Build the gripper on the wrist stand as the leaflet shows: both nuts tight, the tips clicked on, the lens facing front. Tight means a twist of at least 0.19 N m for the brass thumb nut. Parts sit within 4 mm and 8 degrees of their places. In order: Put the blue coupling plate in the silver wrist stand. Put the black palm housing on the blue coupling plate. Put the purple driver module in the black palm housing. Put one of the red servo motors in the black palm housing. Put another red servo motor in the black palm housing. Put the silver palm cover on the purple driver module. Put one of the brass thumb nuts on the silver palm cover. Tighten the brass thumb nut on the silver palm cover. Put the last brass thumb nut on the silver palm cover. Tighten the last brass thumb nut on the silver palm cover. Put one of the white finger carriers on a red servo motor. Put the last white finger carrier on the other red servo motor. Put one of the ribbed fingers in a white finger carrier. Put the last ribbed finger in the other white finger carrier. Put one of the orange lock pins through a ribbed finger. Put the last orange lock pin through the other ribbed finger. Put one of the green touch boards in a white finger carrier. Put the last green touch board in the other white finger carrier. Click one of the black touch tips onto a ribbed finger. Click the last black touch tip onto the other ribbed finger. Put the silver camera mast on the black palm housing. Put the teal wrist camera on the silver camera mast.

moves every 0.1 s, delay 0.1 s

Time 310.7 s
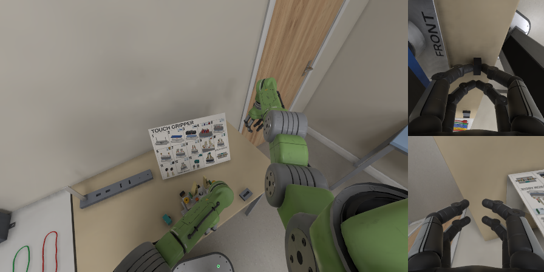C548 R572653404500600500402500479022t518481646i518519647m482519646r482481646e560578328 L500697290472594480560500420008t518514646i518490645m482495646r482505646e468615248

L500487499t500480490
L499488499m500531480
L499493498
hold
hold
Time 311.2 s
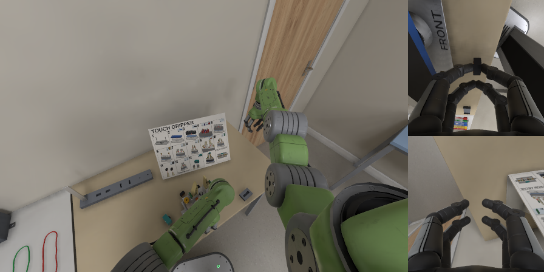C548 R572653404500600500402500479022t518481646i518519647m482519646r482481646e560578328 L500692291473594480560500420007t518513645i518490645m482495646r482505646e467613247

hold
L496488498501503499500t500478489i500531482m500534477r500467478e495500495
L491476497502508498500t500477488i500532481m500535476r500466477e488499487
Re499500501 L484466495503516496500e479503478
Re500500500 L477460495504524495500r500466476e474507472
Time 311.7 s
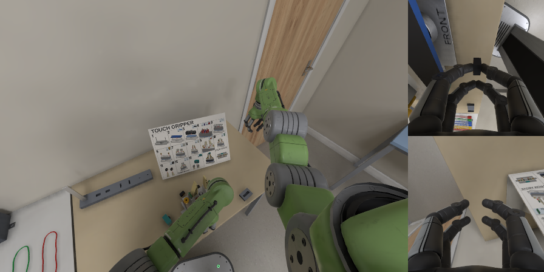C548 R572653404500600500402500479022t518481646i518519647m482519646r482481646e560578327 L498685290473595484553501415007t518513645i518490645m482496646r482505646e464612244

Re501500501 L475458501504529496500e477510476
Re500500502 L476460509503532498500e485513485
Re500500502 L478464516501534499500e492513493
L479466520501534501500e497507498
Re500501500 L480466523501535503500e500505503
